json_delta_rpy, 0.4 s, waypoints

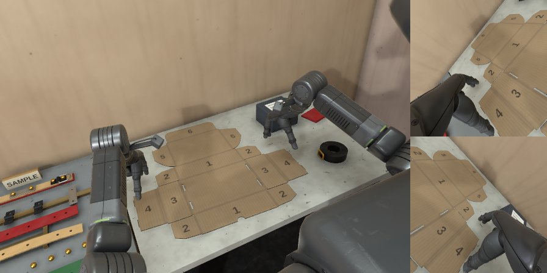R 590 -223 74, -14 -3 -99, 97 20 -15, 96, tips 15 -12 123, 23 106 124, 6 106 125, -10 40 66, -21 39 60. L 619 229 73, -14 4 -99, -94 32 14, 96, tips 15 12 123, 23 -106 124, 6 -106 125, -10 -40 67, -21 -39 59. Base. Camera -41 252 658, 77 -27 -58, -40 -91 -10

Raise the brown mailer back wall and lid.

{"right": {"position": {"x": 1.1, "y": -0.1, "z": -5.0}, "rotation": {"roll": 0.0, "pitch": -0.3, "yaw": -0.5}, "thumb": {"thumb_x": -0.1, "thumb_y": 0.3, "thumb_z": 0.1}, "index": {"index_x": 0.1, "index_y": 0.0, "index_z": 0.0}, "middle": {"middle_x": 0.1, "middle_y": 0.0, "middle_z": 0.0}, "ring": {"ring_x": 0.5, "ring_y": 0.6, "ring_z": 0.0}, "little": {"little_x": 0.6, "little_y": 0.1, "little_z": -0.3}}, "left": {"position": {"x": 0.1, "y": -0.1, "z": -5.4}, "rotation": {"roll": 0.0, "pitch": -0.3, "yaw": 0.5}, "thumb": {"thumb_x": -0.1, "thumb_y": -0.3, "thumb_z": 0.1}, "index": {"index_x": -0.6, "index_y": -0.1, "index_z": 0.0}, "middle": {"middle_x": 0.1, "middle_y": 0.0, "middle_z": 0.0}, "ring": {"ring_x": -0.1, "ring_y": 0.0, "ring_z": 0.0}, "little": {"little_x": 0.3, "little_y": 0.0, "little_z": 0.0}}, "base": {"forward": 0.8, "left": 0.2, "turn_left": 0.0}}
